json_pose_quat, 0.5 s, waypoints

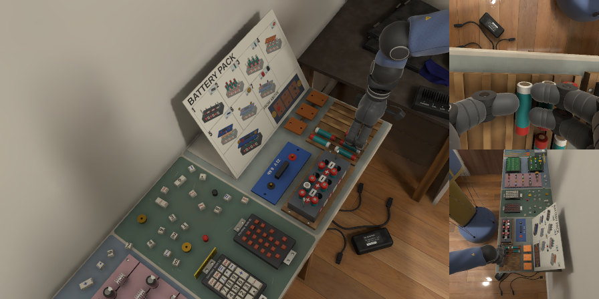R 755 -250 21, -8 15 -98, -50 85 17, 11, tips 0 -17 158, 15 16 160, -15 16 160. Base. Camera 227 318 1092, 53 -15 -83, -40 -91 -9
{"arm": {"position": [0.755, -0.250, 0.021], "rotation": [0.020, 0.260, -0.962, -0.085], "gripper": 0.011, "thumb": [0.000, -0.017, 0.158], "index": [0.015, 0.016, 0.160], "middle": [-0.015, 0.016, 0.160]}, "base": [0.000, 0.000, 0.000]}

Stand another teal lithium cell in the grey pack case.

{"arm": {"position": [0.744, -0.233, 0.073], "rotation": [0.142, 0.130, -0.966, -0.171], "gripper": 0.000, "thumb": [0.000, -0.011, 0.155], "index": [0.015, 0.012, 0.158], "middle": [-0.015, 0.012, 0.158]}}
